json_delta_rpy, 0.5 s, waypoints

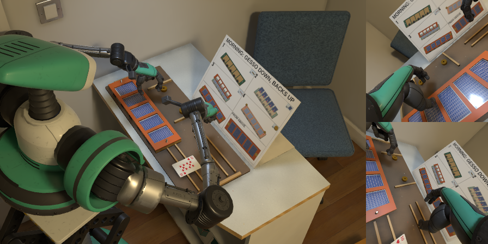R 515 -103 904, 0 0 -100, 95 30 0, 52, tips 15 16 125, 23 83 126, 6 83 125, -10 40 66, -21 39 59. L 546 174 874, -2 -3 -100, -91 42 1, 51, tips 15 -16 124, 23 -83 125, 7 -82 125, -10 -40 67, -22 -39 60. Base. Camera -325 -750 2099, 51 44 -74, 66 -75 1

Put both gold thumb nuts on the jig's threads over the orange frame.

{"right": {"position": {"x": 70.2, "y": 122.4, "z": -33.3}, "rotation": {"roll": 0.0, "pitch": -0.3, "yaw": 0.5}, "grip": 0.38, "thumb": {"thumb_x": 0.5, "thumb_y": 4.7, "thumb_z": -0.1}, "index": {"index_x": 0.0, "index_y": -10.4, "index_z": 0.0}, "middle": {"middle_x": 0.0, "middle_y": -10.8, "middle_z": 0.0}, "ring": {"ring_x": 0.0, "ring_y": 0.0, "ring_z": -0.1}, "little": {"little_x": -0.7, "little_y": -0.6, "little_z": -0.2}}, "left": {"position": {"x": 86.8, "y": 19.9, "z": -13.0}, "rotation": {"roll": 0.9, "pitch": -1.2, "yaw": -8.6}, "grip": 0.36, "thumb": {"thumb_x": 0.5, "thumb_y": -7.6, "thumb_z": -0.5}, "index": {"index_x": 0.0, "index_y": 10.4, "index_z": 0.0}, "middle": {"middle_x": 0.0, "middle_y": 10.2, "middle_z": 0.0}, "ring": {"ring_x": 0.0, "ring_y": 0.0, "ring_z": -2.0}, "little": {"little_x": 0.1, "little_y": 0.0, "little_z": -1.0}}, "base": {"forward": -0.2, "left": 0.0, "turn_left": 0.0}}
